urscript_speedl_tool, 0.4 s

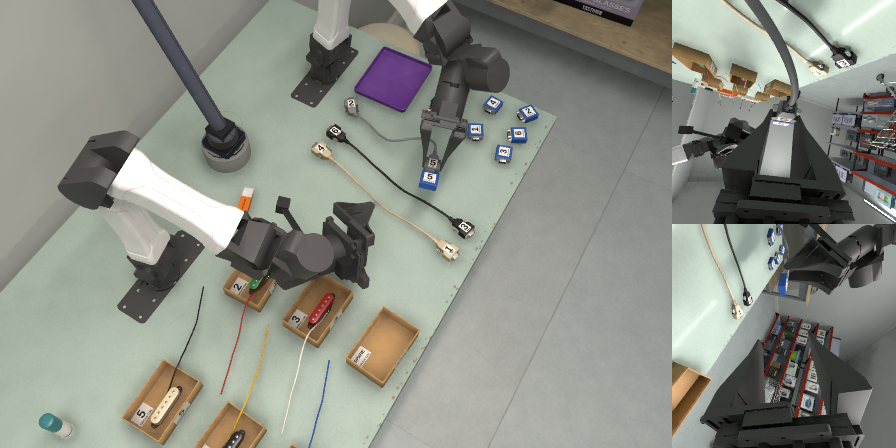R 30 965 525, 82 30 48, 8 -90 42, 60. L 160 1021 678, -24 60 -77, 96 6 -26, 30. Camera 1961, -2 88 47, 100 2 0

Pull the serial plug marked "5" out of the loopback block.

speedl(in_tool([0.071, 0.052, 0.134, -0.21, 0.42, 0.40]), a=5) # right
rq_move(61) # right
speedl(in_tool([-0.066, -0.051, 0.003, 0.52, -0.07, 0.39]), a=5) # left
rq_move(187) # left
